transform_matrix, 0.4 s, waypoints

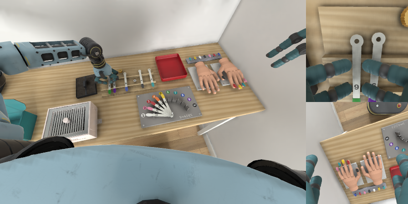R 385 -351 1164, 0 0 -100, 0 100 0, 112, tips 19 -66 131, 19 66 131, -19 66 131, -19 -66 131. L 491 302 840, 0 0 -100, 30 -95 0, 12, tips 19 14 109, 19 -14 109, -19 -14 109, -19 14 109. Base. Head 6 63. Camera 116 7 1375, 45 5 -89, 11 -99 0
right matrix: -1.000 0.000 -0.002 0.385 0.000 1.000 0.001 -0.351 0.002 0.001 -1.000 1.164; gripper: 0.112; thumb: 0.019 -0.066 0.131; index: 0.019 0.066 0.131; middle: -0.019 0.066 0.131; ring: -0.019 -0.066 0.131
left matrix: 0.954 0.301 -0.004 0.491 0.301 -0.954 -0.001 0.302 -0.004 -0.001 -1.000 0.840; gripper: 0.012; thumb: 0.019 0.014 0.109; index: 0.019 -0.014 0.109; middle: -0.019 -0.014 0.109; ring: -0.019 0.014 0.109
base: 0.000 0.000 0.000
head: 0.107 1.098

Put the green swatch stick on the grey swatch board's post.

right matrix: -1.000 0.000 -0.002 0.384 0.000 1.000 0.002 -0.351 0.002 0.002 -1.000 1.164
left matrix: 0.955 0.297 -0.008 0.489 0.297 -0.955 -0.002 0.302 -0.008 -0.001 -1.000 0.828; thumb: 0.019 0.013 0.109
